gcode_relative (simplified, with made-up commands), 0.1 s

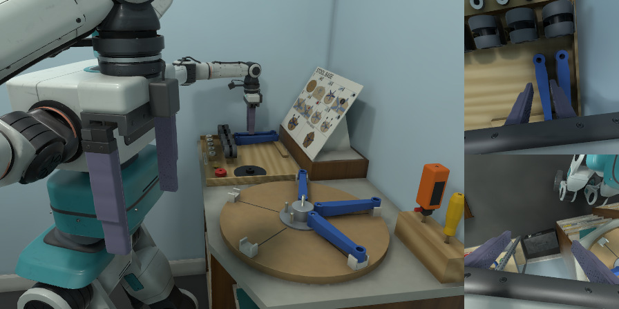R 300 -330 1122, 0 0 -100, 0 100 0, 128. L 248 758 858, 0 -1 -100, -34 94 -1, 35. Base. Camera 481 -667 1350, -20 90 -39, 98 22 0

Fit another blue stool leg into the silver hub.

T2 G91 G1 X-0.7 Y0.2 Z0.1
